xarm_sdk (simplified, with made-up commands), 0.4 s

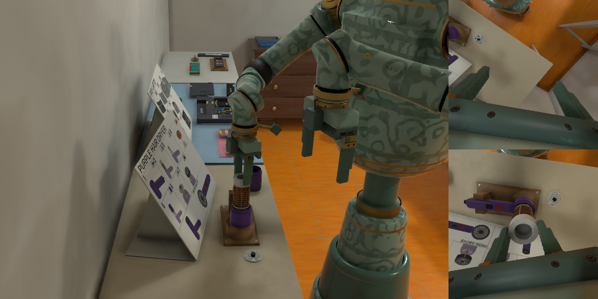R 406 -86 192, 0 0 -100, 0 100 0, 46. L 393 242 382, 0 0 -100, 0 100 0, 110. Base. Camera 895 914 780, -36 -83 -42, -92 39 2
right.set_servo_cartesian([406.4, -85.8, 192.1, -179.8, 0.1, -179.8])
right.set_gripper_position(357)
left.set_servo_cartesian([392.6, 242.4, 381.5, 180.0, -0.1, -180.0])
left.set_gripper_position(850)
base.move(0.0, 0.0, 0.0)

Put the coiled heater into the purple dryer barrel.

right.set_servo_cartesian([406.4, -86.1, 156.9, -179.9, 0.1, -179.8])
right.set_gripper_position(286)
left.set_servo_cartesian([392.6, 242.1, 381.6, 180.0, 0.0, -180.0])
